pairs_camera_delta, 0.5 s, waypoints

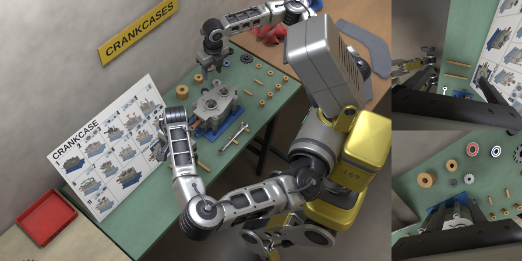R 60 -215 1525, 1 56 83, 82 -48 32, 52. L -53 83 1259, 0 56 83, -75 -54 37, 110. Base. Camera 1282, 0 -56 -83

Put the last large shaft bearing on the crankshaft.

R: position x=-5 y=-68 z=+162 rotation rx=+0.1 ry=-8.0 rz=-11.9 | L: position x=+0 y=+0 z=+0 | base forward=+0 left=+0 turn_left=+0.0
